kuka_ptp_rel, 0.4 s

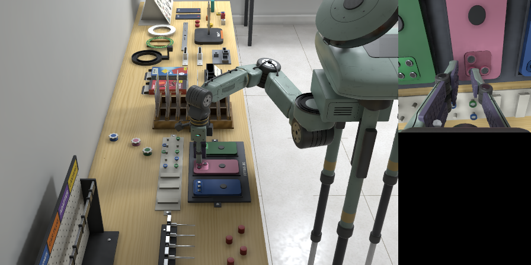R joints 77 95 -80 126 100 -95 -125, 597 -88 48, 0 0 -100, 9 100 0, 19. Torso joints 618. Base. Camera 591 1365 1120, 0 -83 -55, -100 0 -1

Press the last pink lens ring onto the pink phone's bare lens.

PTP_REL {A1 0.04, A2 -0.84, A3 -1.27, A4 0.08, A5 -1.38, A6 0.49, A7 -0.18}
